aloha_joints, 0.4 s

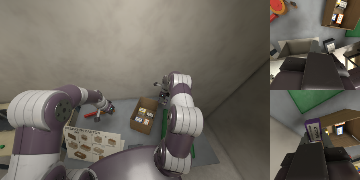R joints 25 28 46 60 -1 46 110, 474 -387 267, 0 -1 -100, -70 71 -1, 44. L joints -17 2 40 99 21 30 -37, 407 43 347, 11 -22 -97, -61 -79 10, 0. Torso joints 861. Base. Camera 20 -23 957, 66 -18 -73, -26 -97 0
[-0.293, 0.043, 0.706, 1.727, 0.360, 0.518, -0.653, 0.00, 0.443, 0.488, 0.811, 1.039, -0.011, 0.796, 1.925, 0.47, 0.861, 0.000, 0.000, 0.000]

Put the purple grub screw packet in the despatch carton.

[-0.294, 0.042, 0.707, 1.728, 0.361, 0.516, -0.654, 0.00, 0.241, 0.473, 0.868, 1.096, -0.009, 0.700, 1.997, 0.44, 0.861, 0.000, 0.000, 0.000]
